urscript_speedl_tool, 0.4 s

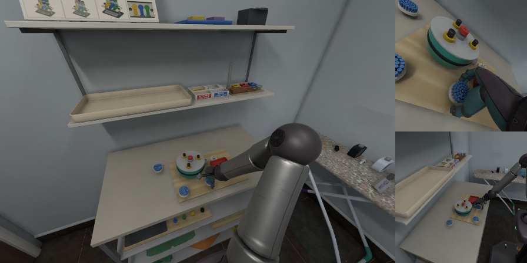R 74 710 522, 0 100 -1, -21 1 98, 68, tips 15 5 124, 24 88 126, 6 89 126, -10 40 66, -21 39 60. Base. Camera 741, 0 57 82, 100 0 0

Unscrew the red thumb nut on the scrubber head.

speedl(in_tool([0.000, -0.001, -0.075, 0.00, 0.00, 0.11]), a=5)
rq_move(74)
set_thumb([0.000, 0.000, 0.000])
set_index([0.000, 0.000, 0.000])
set_middle([0.000, 0.000, 0.000])
set_ring([0.000, 0.000, 0.000])
set_little([0.000, 0.000, 0.000])
set_base([0.000, 0.000, 0.000])
